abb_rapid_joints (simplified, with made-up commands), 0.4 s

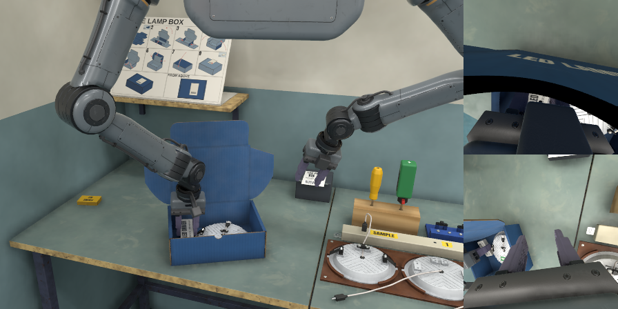R joints 7 52 -73 117 -8 -46 -92, 252 -126 180, 30 30 -90, 8 -95 -29, 50. L joints -26 24 -35 91 11 -52 46, 181 222 30, 15 9 -98, 23 -97 -5, 38. Torso joints 716. Base. Camera -891 8 687, 93 7 -36, 8 -100 1
T_ROB_R: MoveAbsJ [7.3,52.0,-72.8,116.6,-8.0,-46.2,-92.4], v10, fine, tool0;
T_ROB_R: g_MoveTo 49.7;
T_ROB_L: MoveAbsJ [-26.0,24.4,-35.2,90.6,10.9,-52.1,46.3], v10, fine, tool0;
T_ROB_L: g_MoveTo 37.7;
Set_torso [716.3];
Set_base [0.0,0.0,0.0];

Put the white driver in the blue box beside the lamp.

T_ROB_R: MoveAbsJ [7.4,52.2,-72.7,116.9,-8.3,-46.2,-92.2], v10, fine, tool0;
T_ROB_L: MoveAbsJ [-25.0,24.2,-36.8,89.2,13.8,-52.0,45.6], v20, fine, tool0;
T_ROB_L: g_MoveTo 52.7;
Set_base [0.1,0.0,0.0];
